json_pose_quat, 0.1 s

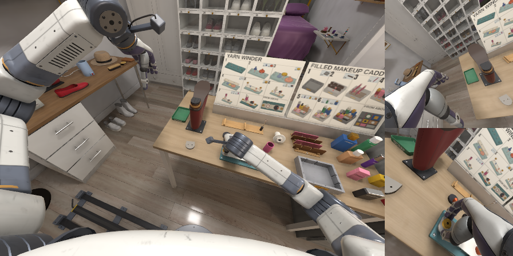R 497 -139 47, 0 -1 -100, 99 -15 0, 31, tips 14 23 125, 24 69 125, 7 69 125, -10 40 66, -22 40 59. L 565 191 386, 0 0 -100, -100 0 0, 96, tips 15 12 123, 21 -106 124, 4 -106 125, -13 -107 122, -28 -104 102. Base. Camera 128 6 611, 67 5 -74, 7 -100 0
{"right": {"position": [0.497, -0.139, 0.047], "rotation": [0.002, 0.760, 0.650, -0.001], "gripper": 0.031, "thumb": [0.014, 0.023, 0.125], "index": [0.024, 0.069, 0.125], "middle": [0.007, 0.069, 0.125], "ring": [-0.010, 0.040, 0.066], "little": [-0.022, 0.040, 0.059]}, "left": {"position": [0.565, 0.191, 0.386], "rotation": [0.000, 0.707, -0.707, 0.000], "gripper": 0.096, "thumb": [0.015, 0.012, 0.123], "index": [0.021, -0.106, 0.124], "middle": [0.004, -0.106, 0.125], "ring": [-0.013, -0.107, 0.122], "little": [-0.028, -0.104, 0.102]}, "base": [0.000, 0.000, 0.000]}

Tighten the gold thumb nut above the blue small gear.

{"right": {"rotation": [0.001, 0.581, 0.814, 0.000], "gripper": 0.030, "thumb": [0.015, 0.024, 0.124], "little": [-0.021, 0.040, 0.059]}, "left": {"position": [0.565, 0.191, 0.385]}}
